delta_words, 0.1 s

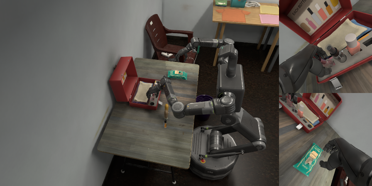R 351 1337 1763, 0 100 0, -100 0 3, 41, tips 15 19 124, 21 74 125, 4 75 125, -13 75 122, -28 77 110. L 64 1445 1404, 0 100 -1, 97 0 -23, 43, tips 15 -18 125, 21 -76 125, 4 -75 125, -13 -76 122, -28 -78 109. Base. Camera 2257, -3 71 71, 100 4 0

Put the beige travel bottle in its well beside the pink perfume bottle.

R right 0 tipaway 0 close 1t499500500i500500500m500500500r500500500l500500500 L up 22t500500499i500500500m500500499r500500500l500500500 B500500500
